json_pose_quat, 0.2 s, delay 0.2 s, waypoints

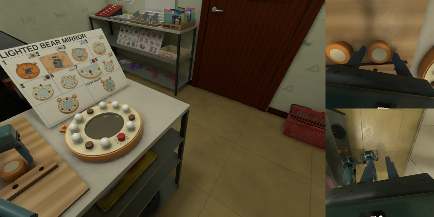R 316 -316 157, 0 0 -100, -6 -100 0, 30. L 220 509 37, 0 -1 -100, 80 -60 0, 72. Base. Head 17 39. Camera 111 25 448, 74 23 -63, 30 -96 0
{"right": {"position": [0.316, -0.316, 0.157], "rotation": [0.001, 0.999, -0.032, -0.002], "gripper": 0.030}, "left": {"position": [0.220, 0.509, 0.037], "rotation": [0.003, 0.894, 0.447, -0.001], "gripper": 0.072}, "base": [0.000, 0.000, 0.000], "head": [0.301, 0.682]}

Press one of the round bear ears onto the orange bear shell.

{"right": {"rotation": [0.002, 1.000, -0.030, 0.005]}, "left": {"position": [0.220, 0.509, 0.031], "rotation": [0.005, 0.890, 0.457, -0.002], "gripper": 0.046}, "head": [0.285, 0.682]}
